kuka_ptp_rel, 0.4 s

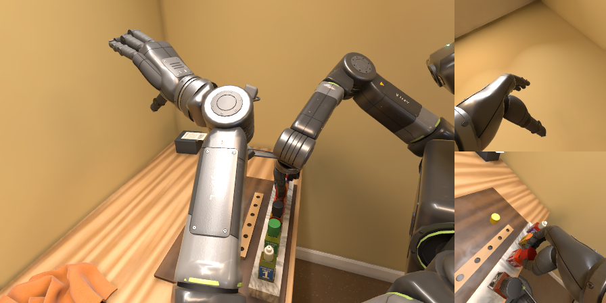R joints 134 -4 -108 98 107 -101 152, 414 19 139, -3 -1 -100, 48 -88 -1, 22, tips 15 28 124, 24 64 125, 6 66 125, -10 43 56, -22 42 51. L joints 103 59 -55 113 20 -56 60, 605 275 487, 94 0 -34, -34 0 -94, 96, tips 15 12 123, 21 -106 124, 4 -106 125, -13 -107 122, -28 -104 102. Torso joints 173. Camera 199 528 574, 55 -68 -49, -78 -62 -2

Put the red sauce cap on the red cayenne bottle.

R: PTP_REL {A1 -2.73, A2 5.06, A3 4.94, A4 8.47, A5 -11.20, A6 0.82, A7 -9.50}
R: GRIP(25.9)
R: SET_thumb({thumb_x -2.1, thumb_y -13.7, thumb_z 2.9})
R: SET_index({index_x 0.9, index_y 6.8, index_z 1.4})
R: SET_middle({middle_x 0.1, middle_y 6.8, middle_z 1.8})
L: PTP_REL {A1 0.10, A2 -0.05, A3 0.00, A4 0.06, A5 0.03, A6 -0.12, A7 -0.04}
